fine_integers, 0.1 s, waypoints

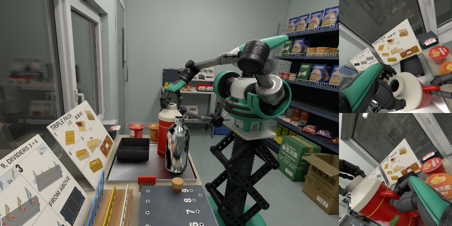R 466 -46 159, 12 98 -13, 99 -12 0, 0, tips 15 38 125, 21 53 126, 4 54 126, -13 55 122, -27 60 109. L 479 39 281, 0 1 -100, -98 -21 0, 72, tips 15 -3 124, 21 -90 125, 4 -91 125, -13 -90 121, -27 -92 108. Base. Camera 702 979 519, -22 -93 -28, -98 21 6
46569,-4631,15912,-13968,-12402,-12306,0,1547,3848,12464,2070,5298,12557,379,5368,12550,-1301,5538,12165,-2722,5991,10934,47898,3905,28068,-24404,19710,116,7235,1521,-296,12404,2088,-8997,12534,437,-9067,12510,-1283,-9019,12124,-2740,-9174,10832,0,0,0

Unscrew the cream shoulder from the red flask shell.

46576,-4608,15920,-14052,-12446,-12294,0,1533,3897,12485,2063,5259,12518,377,5438,12550,-1280,5597,12168,-2793,5945,10911,47606,4017,28083,-16503,26754,34,7260,1574,-324,12406,2090,-9109,12534,373,-9004,12509,-1281,-9011,12122,-2736,-9197,10844,12,10,3
